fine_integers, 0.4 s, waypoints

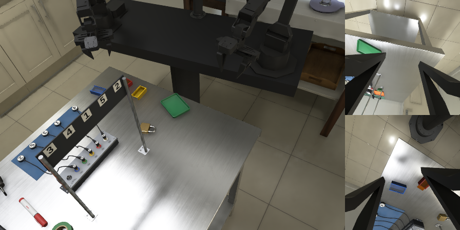R 423 -176 968, -1 -1 -100, -61 79 0, 66. L 370 367 999, 33 -12 -94, 22 97 -5, 60. Camera 1091 563 1658, -54 -35 -76, -44 89 -9
42265,-17592,96833,10037,-29686,61,6600,37049,36705,99898,2929,27775,-1224,6000

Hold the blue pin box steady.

45003,-16301,94940,14142,-27937,223,6600,37722,21494,97275,3951,26152,-1776,6000
